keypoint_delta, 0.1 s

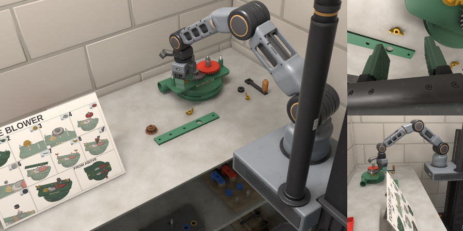R -18 879 1328, 0 100 1, 46 -1 89, 57. Base. Camera 1015, -4 62 78, 100 7 0

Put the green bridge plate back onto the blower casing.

R505521449532499486469500512
